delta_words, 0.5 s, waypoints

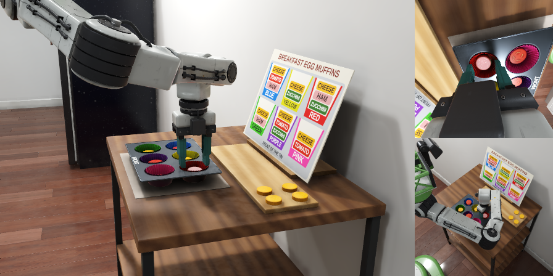R -31 392 1043, 0 100 0, -96 0 -29, 49. Base. Camera 442, 0 31 95, 100 0 0

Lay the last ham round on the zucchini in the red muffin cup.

R left 8 up 10 away 4 tipaway 0 close 3 B501501500
